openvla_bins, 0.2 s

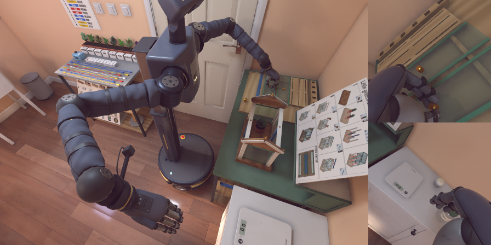R -69 257 512, 8 61 79, 96 16 -22, 96, tips 15 -12 123, 21 106 124, 4 106 125, -13 107 122, -28 104 102. L 624 -266 1260, 8 61 79, -93 -25 28, 6, tips 15 -36 124, 24 -57 125, 7 -57 125, -10 -40 63, -21 -39 57. Base. Camera 913, -8 -61 -79

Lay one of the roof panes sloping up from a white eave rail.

128 128 128 128 128 128 255 128 128 128 128 128 128 128 128 128 128 128 128 128 128 128 128 125 124 128 128 128 0 128 129 129 128 129 128 128 128 128 128 128 127 128 128 127 128 128 128
